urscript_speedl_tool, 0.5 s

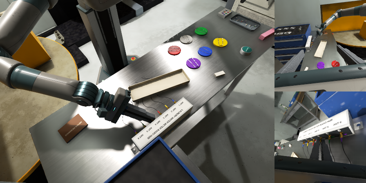R -4 566 236, 83 53 -16, -54 73 -42, 8. L 299 307 615, -72 38 -58, -64 -5 77, 128. Camera 600, -8 84 54, 100 10 0

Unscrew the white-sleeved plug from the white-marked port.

speedl(in_tool([0.000, 0.001, 0.001, -1.11, 0.00, -0.94]), a=5) # right
rq_move(254) # right
speedl(in_tool([0.001, 0.000, 0.001, 0.00, 0.00, 0.00]), a=5) # left
rq_move(0) # left
